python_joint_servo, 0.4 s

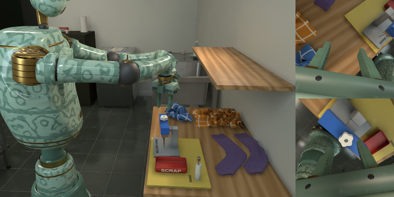R joints 86 -1 -88 54 -130 106 -28, 537 16 242, -1 0 -100, 76 -65 0, 48. L joints 65 33 -45 51 -121 89 -84, 640 267 241, 28 -54 -79, -89 -46 1, 56. Torso joints 428. Base. Camera 312 -1067 696, 12 93 -35, 99 -13 0
right.servo_j([1.503, -0.026, -1.544, 0.940, -2.271, 1.843, -0.484])
right.gripper.move(0.048)
left.servo_j([1.139, 0.568, -0.783, 0.889, -2.110, 1.551, -1.471])
left.gripper.move(0.056)
torso.move(0.428)
base.move(0.000, 0.000, 0.000)

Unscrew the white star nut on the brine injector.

right.servo_j([1.451, -0.025, -1.447, 0.951, -2.407, 1.908, 0.339])
left.servo_j([1.134, 0.572, -0.783, 0.896, -2.110, 1.545, -1.468])
